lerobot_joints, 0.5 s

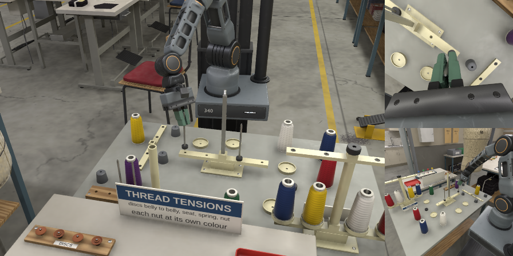R joints 23 17 115 38 42 91, 495 -104 954, 36 29 -89, 63 -78 0, 5. Torso joints 462. Camera 1496 58 1566, -84 -11 -53, -12 99 -2
{"j1.pos": 23.3, "j2.pos": 16.6, "j3.pos": 114.7, "j4.pos": 37.6, "j5.pos": 41.6, "j6.pos": 91.0, "grip.pos": 5, "t1.pos": 462.2}

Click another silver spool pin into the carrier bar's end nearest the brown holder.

{"j1.pos": 23.3, "j2.pos": 17.2, "j3.pos": 114.9, "j4.pos": 38.1, "j5.pos": 41.0, "j6.pos": 90.3, "grip.pos": 0, "t1.pos": 462.2}
